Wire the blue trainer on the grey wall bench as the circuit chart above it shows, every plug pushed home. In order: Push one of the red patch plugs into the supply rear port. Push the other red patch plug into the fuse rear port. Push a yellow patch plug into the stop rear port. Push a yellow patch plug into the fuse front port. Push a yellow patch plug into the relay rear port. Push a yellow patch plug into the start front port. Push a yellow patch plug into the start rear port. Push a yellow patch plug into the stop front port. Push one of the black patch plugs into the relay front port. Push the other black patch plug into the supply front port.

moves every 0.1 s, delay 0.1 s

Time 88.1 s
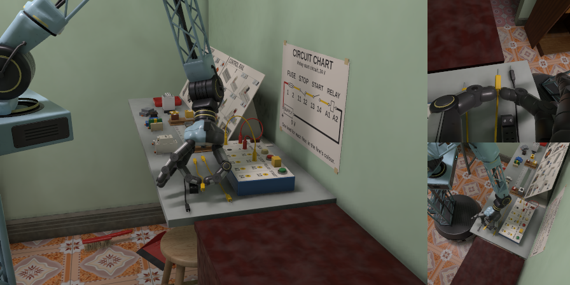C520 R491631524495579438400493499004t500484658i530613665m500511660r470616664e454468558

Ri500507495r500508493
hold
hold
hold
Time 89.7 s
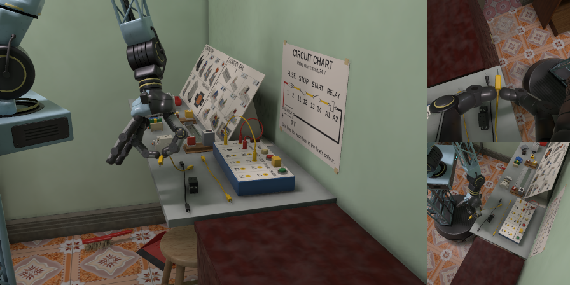C520 R465609519515587453402520507004t500484658i530623658m500511660r470626656e414440554

hold
R510497503505501500500
R520494505509503501500
R524492505511503501500
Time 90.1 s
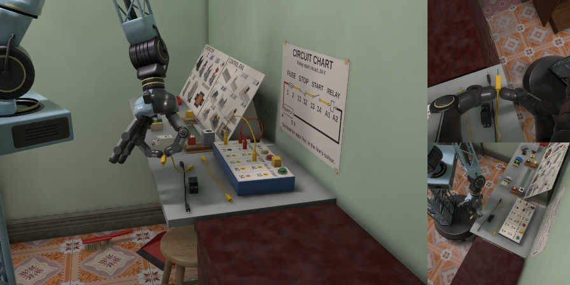C520 R469608520513590458402519510004t500484658i530623658m500511660r470626655e414439550

R524493505511503500500
R524493506511503500500
R524493506512503500500
R525493505512503500500
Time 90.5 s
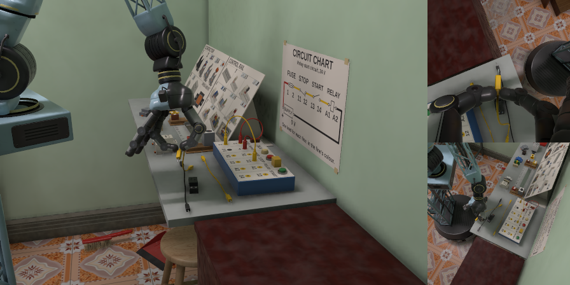C520 R479605523511596473403516518004t500484658i530623658m500511660r470626655e414438541

R524494505512502499500
R523495506512502499500
R523495505512503499500
R524495505513503499500
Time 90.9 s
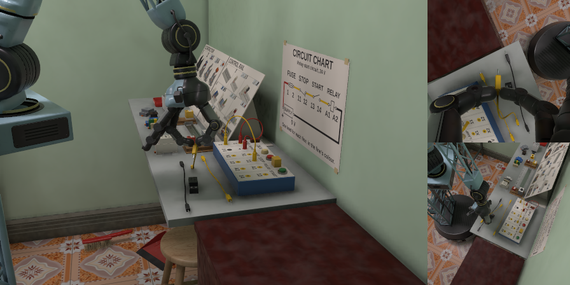C520 R489603526511599488404514525004t500484658i530623658m500511660r470626655e416439531

R523496506513503498500
R521500507513503498500
R519503508514503498500
R519504507515503497500
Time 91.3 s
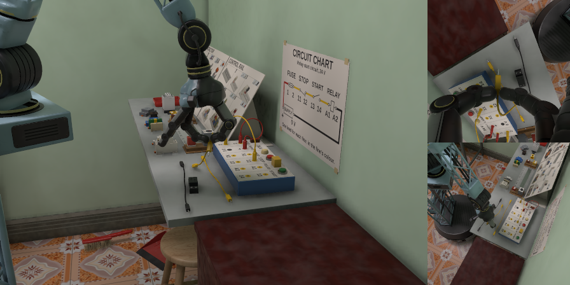C520 R499602529513599506406511532004t500484658i530623658m500511660r470626655e419442520

R518504507515504497500e509511465
R516504508514504497500e509512463
R513505508512503497500e507514457
R511506505511502497500e506517453
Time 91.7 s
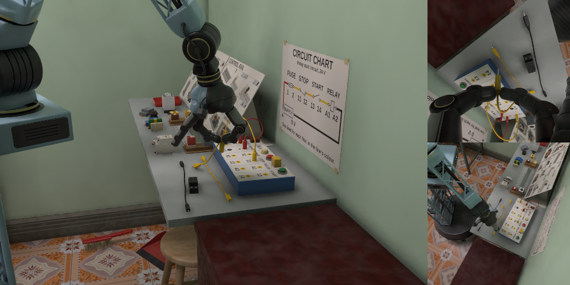C520 R506604533518595524408508539004t500484658i530623658m500511660r470626655e423446505

R511506505511502497500e505519452
R511506507511502497500e504521453
R510506507511503497500e504523453
R510506506511503497500e503526452
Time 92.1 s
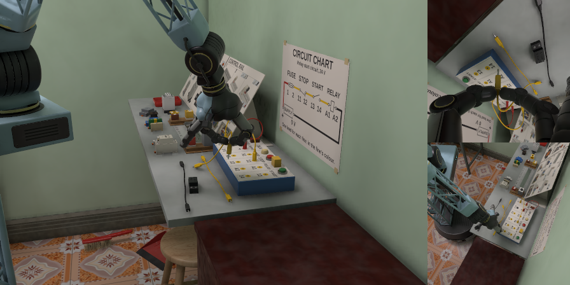C520 R511606536523590537410506543004t500484658i530623658m500511660r470626655e425454487

R511507507512503497500e503531448
R513508508513503496500e503538444
R513509508513503496500e502544442
R513509508513503495500
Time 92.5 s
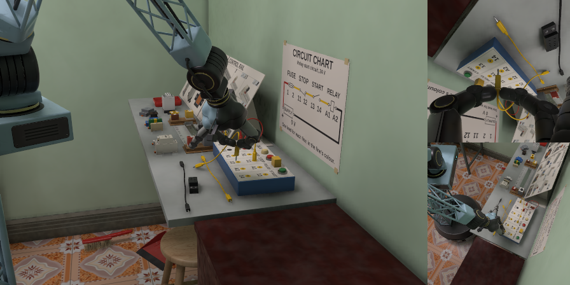C520 R517609539529582550412502548004t500484658i530623658m500511660r470626655e427469466

R514509510513504495500
R515510512513504495500
R516511514513503495500
R516511516511503496500
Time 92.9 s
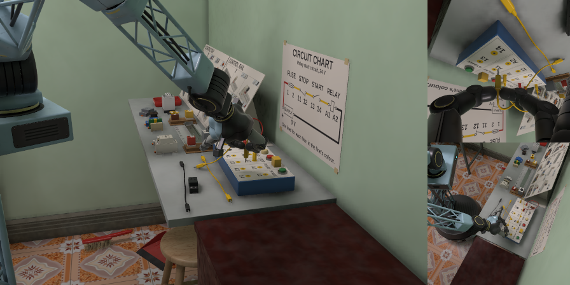C520 R524612544537569562415499553004t500484658i530623658m500511660r470626655e428490447

R517511520508502497500e514547479
R517511523505501498500e518537490
R515510520503501498500e517527498
R511508515e514519501
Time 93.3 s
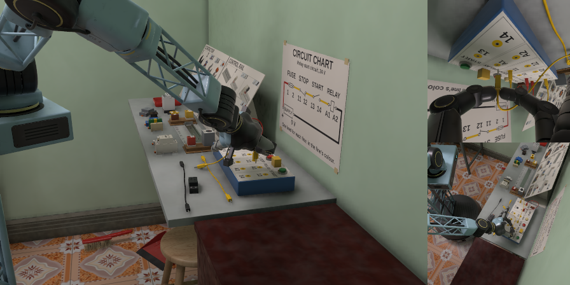C520 R531617552541563566416497554004t500484658i530623658m500511660r470626655e435505442

R505506509e508512500
R502503503e503506499
Re501502500
hold
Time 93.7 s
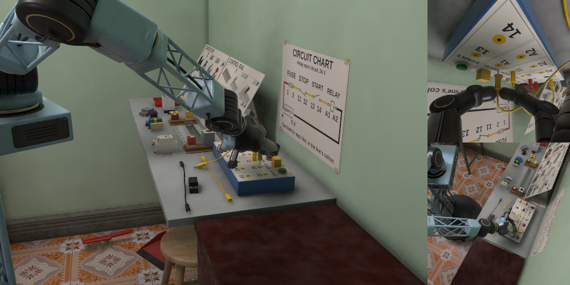C520 R533618555541562567416497555004t500484658i530623658m500511660r470626655e437509442

hold
hold
hold
hold
hold
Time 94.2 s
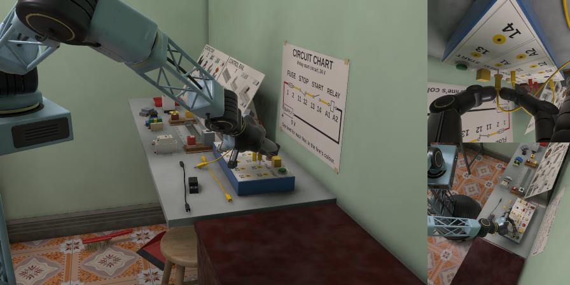C520 R533618555541562566416497555004t500484658i530623658m500511660r470626655e437508442

R500502501
R500503501501500499500
R500504501
R499504500
R499504501
